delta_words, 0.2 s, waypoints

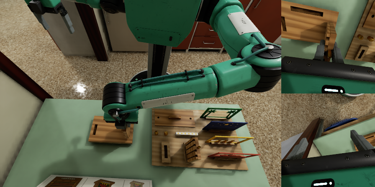R -348 320 528, 0 100 0, 97 0 -25, 110. L -72 525 184, 1 100 1, 100 -1 -5, 18. Base. Camera 656, -2 85 53, 100 2 0

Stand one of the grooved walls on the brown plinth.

R right 0 L down 8 away 1 close 18 B500500500
